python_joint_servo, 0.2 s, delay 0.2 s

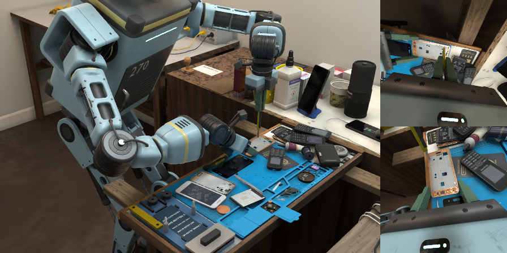R joints 77 33 -79 106 -120 38 -7, 460 27 781, 20 74 -64, 97 -26 0, 67. L joints 106 35 -82 111 81 -96 60, 459 131 887, 1 2 -100, 26 96 2, 6. Torso joints 398. Base. Camera 944 -1145 1535, -45 76 -47, 86 51 0
right.servo_j([1.342, 0.576, -1.371, 1.855, -2.088, 0.660, -0.128])
right.gripper.move(0.067)
left.servo_j([1.846, 0.603, -1.430, 1.936, 1.409, -1.668, 1.046])
left.gripper.move(0.006)
torso.move(0.398)
base.move(0.000, 0.000, 0.000)

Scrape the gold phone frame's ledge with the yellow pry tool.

right.servo_j([1.344, 0.573, -1.373, 1.850, -2.082, 0.662, -0.132])
right.gripper.move(0.057)
left.servo_j([1.826, 0.426, -1.436, 1.896, 1.390, -1.674, 1.177])
left.gripper.move(0.000)
